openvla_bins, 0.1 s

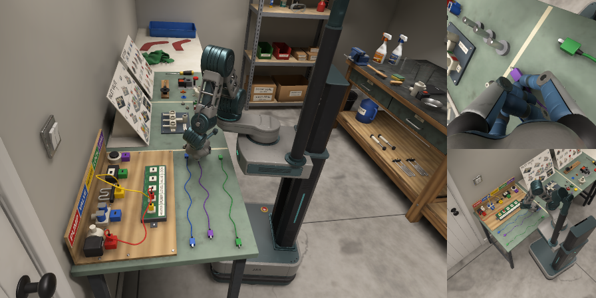R -112 15 1327, -2 23 97, -10 97 -23, 0, tips 0 21 128, 8 0 157, 0 -19 96, -9 0 157. Base. Camera 834, 8 -80 -59

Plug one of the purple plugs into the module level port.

128 123 125 128 128 128 0 128 128 128 128 128 128 128 128 128 128 128 128 128 128 128
